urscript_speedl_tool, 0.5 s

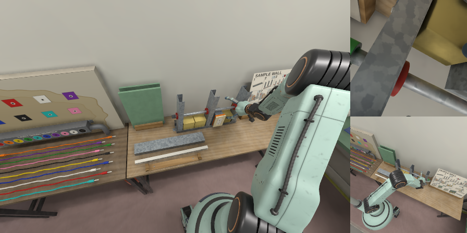R 392 606 589, -16 66 74, -98 0 -21, 142, tips 0 -97 137, 66 38 147, -67 39 147. Base. Head -12 50. Camera 759, 0 77 64, 100 0 0

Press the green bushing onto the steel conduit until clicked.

speedl(in_tool([0.000, -0.007, 0.000, 0.00, 0.00, 0.00]), a=5)
rq_move(0)
set_thumb([0.000, 0.000, 0.000])
set_index([-0.011, -0.007, 0.001])
set_middle([0.014, -0.007, 0.001])
set_base([0.000, 0.000, 0.000])
set_head([0.00, 0.00])
